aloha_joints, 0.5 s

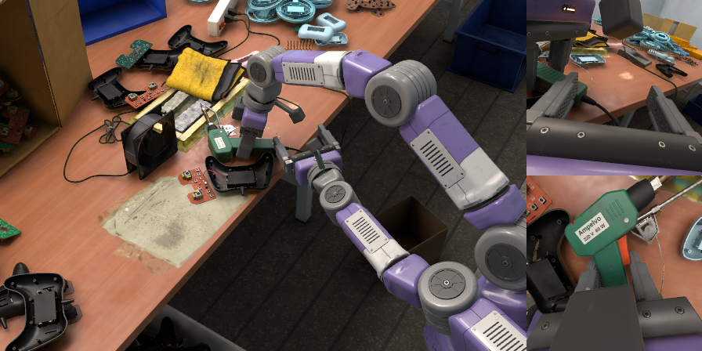R joints 45 38 -6 59 -2 56 -38, 430 -637 21, 23 -7 -97, -23 -97 1, 42. L joints -57 117 95 13 7 7 69, 312 -613 48, 18 -98 -7, -98 -19 7, 94. Torso joints 26. Camera 561 485 1043, -11 -70 -70, -99 15 0
[-1.001, 2.050, 1.652, 0.226, 0.125, 0.114, 1.207, 1.00, 0.791, 0.664, -0.103, 1.028, -0.027, 0.985, -0.659, 0.45, 0.026]

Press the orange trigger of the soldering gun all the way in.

[-0.999, 2.051, 1.624, 0.228, 0.130, 0.109, 1.242, 1.00, 0.790, 0.667, -0.108, 1.025, -0.027, 0.982, -0.647, 0.34, 0.025]
